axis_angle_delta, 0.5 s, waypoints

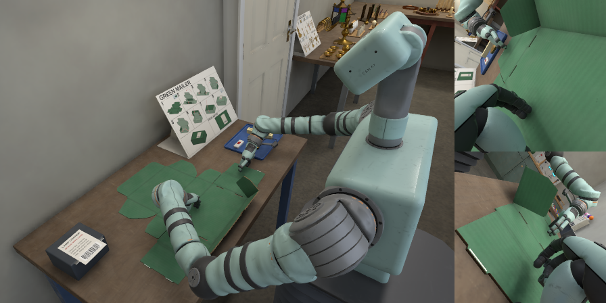R 498 -257 6, 16 26 -95, -7 97 25, 32, tips 13 8 91, 13 69 91, 5 37 62. L 528 59 14, 14 -1 -99, 0 100 -1, 70, tips 12 3 104, 15 -80 105, 3 -80 105. Base. Camera 20 599 804, 44 -68 -58, -84 -55 0

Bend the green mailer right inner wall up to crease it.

right position: 0.0 0.6 1.9; rotation: 0.89 0.29 0.36 0.4; gripper: 3.0; thumb: 0.1 0.3 0.0; index: 0.0 0.0 0.0; middle: 0.0 0.0 0.0
left position: 0.0 0.2 -0.9; rotation: 0.91 0.42 0.00 0.7; gripper: 6.8; thumb: 0.1 -0.2 0.0; index: 0.2 0.1 0.1
base: 0.0 0.0 0.0
